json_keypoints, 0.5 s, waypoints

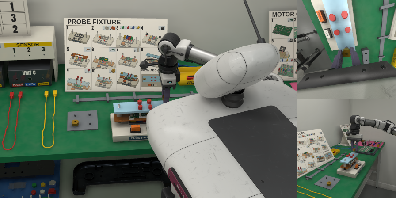R 681 -64 130, 0 1 -100, 97 -26 0, 24. Camera -642 568 1205, 74 -32 -60, -37 -93 3
{"arm": {"points": [681.5, -65.0, 250.0, 660.0, -58.6, 130.0, 702.7, -70.1, 129.9]}}

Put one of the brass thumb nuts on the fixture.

{"arm": {"points": [682.5, -63.8, 247.4, 663.9, -58.1, 127.5, 701.0, -68.1, 127.4]}}
